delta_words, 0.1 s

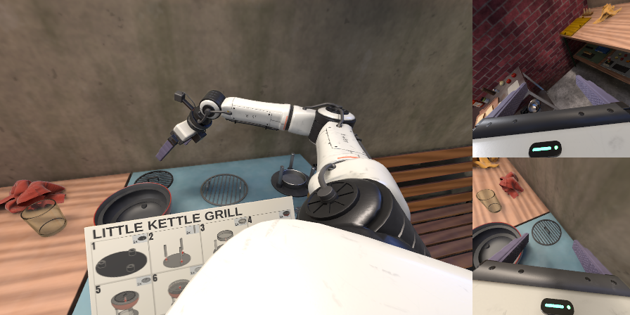R -225 332 593, -63 71 33, 46 0 89, 116. L -331 93 -517, -87 50 4, 25 37 89, 128. Base. Head -65 32. Camera 528, 0 53 85, 100 0 0

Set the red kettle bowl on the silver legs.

R right 1 down 4 near 7 tipnear 1 cw 2 close 40
